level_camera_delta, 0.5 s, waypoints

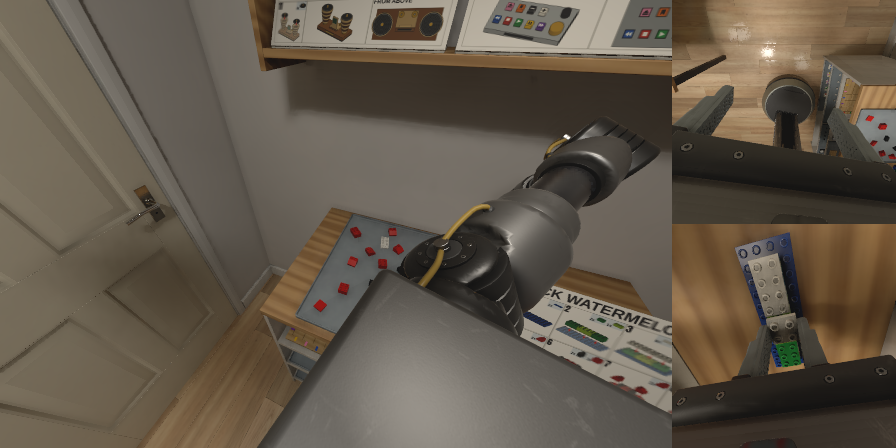R 534 625 512, 0 100 0, 31 0 95, 31. L -543 208 78, 0 100 0, 58 0 81, 110. Base. Head -54 41. Camera 692, 0 66 75, 100 0 0

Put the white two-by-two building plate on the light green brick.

R496498500500500500469 L497501497500500500500 B500500491 E501500
